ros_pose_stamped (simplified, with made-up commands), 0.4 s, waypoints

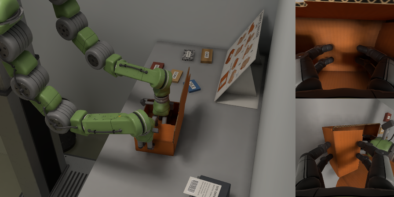R 506 -83 89, -4 60 -80, -4 79 61, 66, tips 19 -43 147, 18 39 147, -18 39 147, -18 -42 147. L 521 53 6, 1 0 -100, -6 100 0, 55, tips 18 35 135, 18 -36 135, -18 -36 135, -18 36 135. Base. Camera 876 -1179 1253, -24 72 -65, 96 29 -4
right_pose: {position: {x: 0.5065, y: -0.0830, z: 0.0891}, orientation: {x: 0.025, y: -0.947, z: -0.320, w: 0.011}}
right_gripper: {position: 0.0661}
right_thumb: {thumb_x: 0.0185, thumb_y: -0.0426, thumb_z: 0.1469}
right_index: {index_x: 0.0184, index_y: 0.0395, index_z: 0.1466}
right_middle: {middle_x: -0.0184, middle_y: 0.0390, middle_z: 0.1466}
right_ring: {ring_x: -0.0184, ring_y: -0.0417, ring_z: 0.1467}
left_pose: {position: {x: 0.5208, y: 0.0527, z: 0.0061}, orientation: {x: -0.029, y: 1.000, z: -0.002, w: 0.005}}
left_gripper: {position: 0.0545}
left_thumb: {thumb_x: 0.0183, thumb_y: 0.0349, thumb_z: 0.1348}
left_index: {index_x: 0.0184, index_y: -0.0356, index_z: 0.1353}
left_middle: {middle_x: -0.0184, middle_y: -0.0360, middle_z: 0.1355}
left_ring: {ring_x: -0.0184, ring_y: 0.0359, ring_z: 0.1353}
base: {forward: 0.0000, left: 0.0000, turn_left: 0.000}

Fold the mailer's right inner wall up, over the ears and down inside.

right_pose: {position: {x: 0.5078, y: -0.0825, z: 0.0882}, orientation: {x: 0.026, y: -0.948, z: -0.318, w: 0.011}}
right_gripper: {position: 0.0562}
right_thumb: {thumb_x: 0.0185, thumb_y: -0.0370, thumb_z: 0.1456}
right_index: {index_x: 0.0184, index_y: 0.0344, index_z: 0.1457}
right_middle: {middle_x: -0.0184, middle_y: 0.0342, middle_z: 0.1458}
right_ring: {ring_x: -0.0184, ring_y: -0.0335, ring_z: 0.1441}
left_pose: {position: {x: 0.5177, y: 0.0534, z: -0.0083}, orientation: {x: -0.030, y: 1.000, z: -0.003, w: 0.002}}
left_gripper: {position: 0.0640}
left_thumb: {thumb_x: 0.0183, thumb_y: 0.0374, thumb_z: 0.1368}
left_index: {index_x: 0.0184, index_y: -0.0426, index_z: 0.1393}
left_middle: {middle_x: -0.0184, middle_y: -0.0353, middle_z: 0.1352}
left_ring: {ring_x: -0.0184, ring_y: 0.0369, ring_z: 0.1383}
